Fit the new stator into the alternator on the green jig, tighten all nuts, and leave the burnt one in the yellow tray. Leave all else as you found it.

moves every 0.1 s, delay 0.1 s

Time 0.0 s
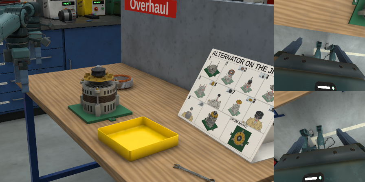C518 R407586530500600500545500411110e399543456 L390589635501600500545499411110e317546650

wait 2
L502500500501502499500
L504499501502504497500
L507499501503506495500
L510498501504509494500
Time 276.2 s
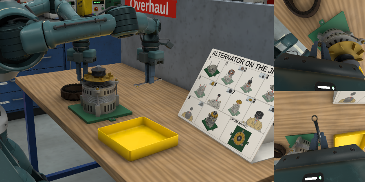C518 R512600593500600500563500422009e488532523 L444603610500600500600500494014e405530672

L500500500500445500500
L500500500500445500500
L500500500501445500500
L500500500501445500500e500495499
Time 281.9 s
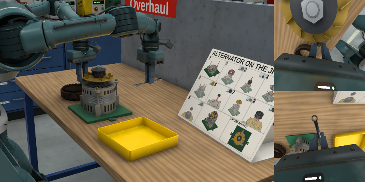C518 R512600593500600500563500422009e488532523 L444603610500600500427500431014e405532672

L500500500500496500500
L500500500500477500500
L500500500500457500500
L501500500501447500500e501496499
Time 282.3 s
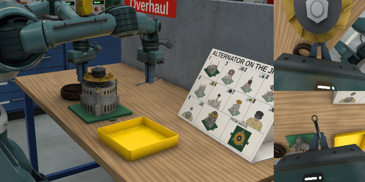C518 R512600593500600500563500422009e488532523 L444603610500600500444500417014e405532673

L501500500501445500500
L500500500500445500500
L499500500500445500500
L500500500500445500500e500496499
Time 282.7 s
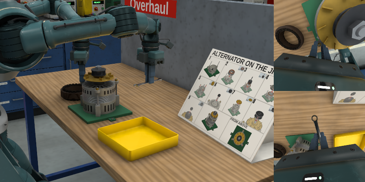C518 R512600593500600500563500422009e488532523 L444603610500600500520500402014e405532672

L500500500500445500500
L500500500501445500500
L500500500501445500500
L500500500500445500500e500496499
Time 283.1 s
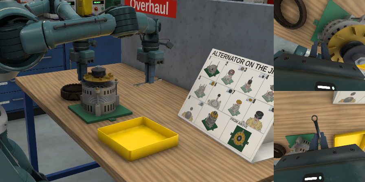C518 R512600593500600500563500422009e488532523 L444603610500600500585500447014e405530672

L500500500500445500500
L500500500500445500500
L500500500501445500500
L500500500501445500500e500497500
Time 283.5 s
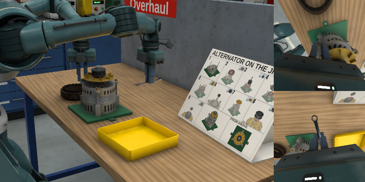C518 R512600593500600500563500422009e488532523 L444603610500600500597500524014e405529672

L500500500500445500500
L500500500500445500500e499495500
L500500500501445500500
L500500500501445500500
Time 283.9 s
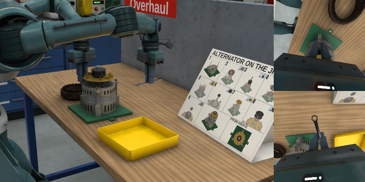C518 R512600593500600500563500422009e488532523 L444603610500600500549500587014e405528671

L500500500500445500500e500495498
L500500501500445500500
L500500500501445500500
L500500500501445500500
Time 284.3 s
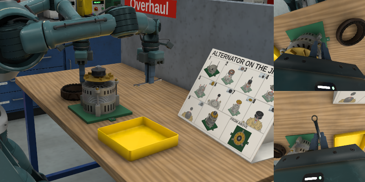C518 R512600593500600500563500422009e488532523 L444603610500600500472500596014e405526671

L500500500501445500500
L500500500500445500500e499495500
L500500500500449500500
L500500500500467500500
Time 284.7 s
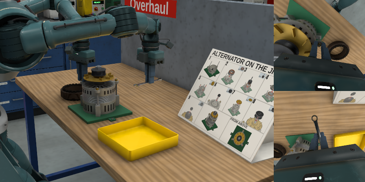C518 R512600593500600500563500422009e488532523 L444603610500600500411500546014e405525670

hold
hold
hold
L500500500500500500486
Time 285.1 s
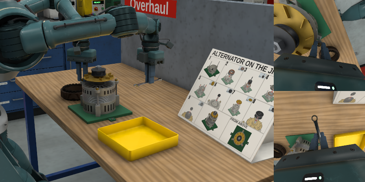C518 R512600593500600500563500422009e488532523 L444603610500600500404500528014e405525670

hold
hold
hold
L499500500500512500500
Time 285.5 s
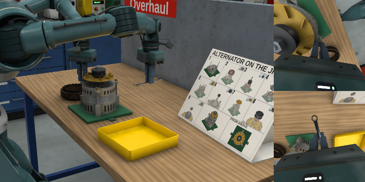C518 R512600593500600500563500422009e488532523 L444603610500600500404500528009e405525670

L499500500500534500500
L499500500500549500500
L499500500500554500500e500501500
L499500500500555500500
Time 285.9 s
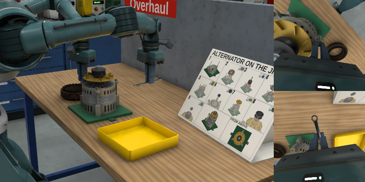C518 R512600593500600500563500422009e488532523 L444603610500600500430500571009e405526671

L499500500500556500500
L499500500499556500500
L499500500499556500500e500503500
L499500500500555500500
